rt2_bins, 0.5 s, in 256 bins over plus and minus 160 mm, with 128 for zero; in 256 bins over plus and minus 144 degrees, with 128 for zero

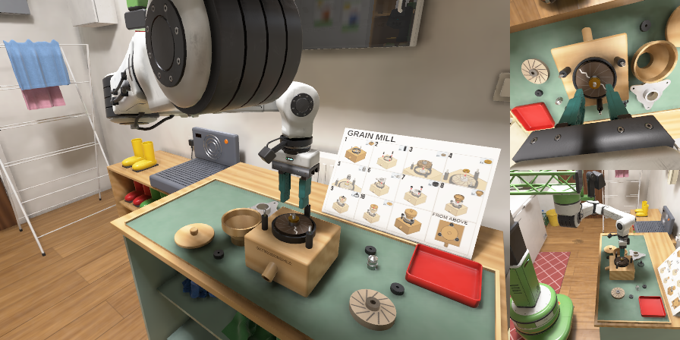R 667 96 196, 0 0 -100, 1 100 0, 40. Camera 149 -194 516, 73 57 -38, 61 -79 -3

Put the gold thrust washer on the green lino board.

0 128 127 97 128 128 128 148
